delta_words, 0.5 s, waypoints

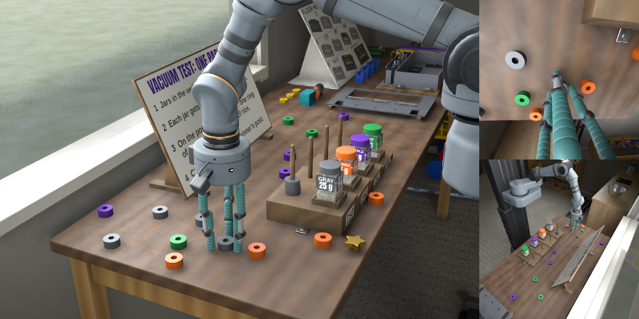R -47 574 895, -1 100 0, 95 1 33, 43. Base. Camera 590, -2 42 91, 100 4 0

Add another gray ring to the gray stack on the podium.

R right 0 close 20
